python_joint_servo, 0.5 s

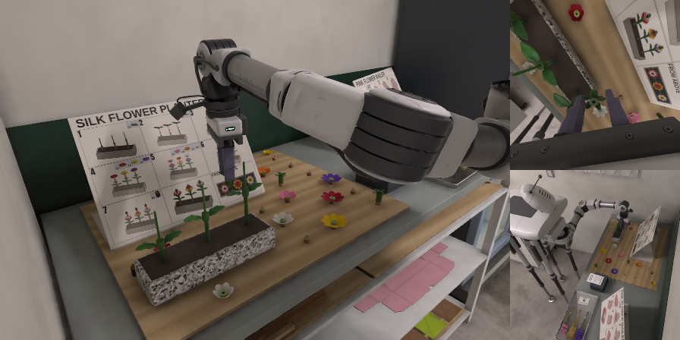R joints -91 104 80 92 75 98 104, 626 359 168, 0 0 -100, 95 -30 1, 34. Torso joints 615. Base. Camera 73 671 443, 75 -52 -40, -58 -81 -4
arm.servo_j([-1.588, 1.815, 1.403, 1.613, 1.313, 1.718, 1.807])
arm.gripper.move(0.034)
torso.move(0.615)
base.move(0.000, 0.000, 0.000)

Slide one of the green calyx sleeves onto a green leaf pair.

arm.servo_j([-1.607, 1.854, 1.390, 1.300, 1.337, 1.811, 2.125])
arm.gripper.move(0.031)
